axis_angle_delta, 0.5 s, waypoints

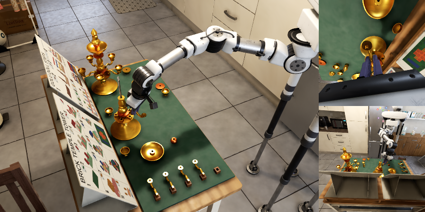R 931 139 174, 22 -14 -97, 52 85 0, 9. Base. Camera 810 992 1058, 1 -71 -71, -100 -1 -1

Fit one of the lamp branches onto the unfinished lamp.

position: 1.2 -0.6 -1.4; rotation: 0.10 0.03 0.99 3.1; gripper: 0.0
base: 0.0 0.0 0.0
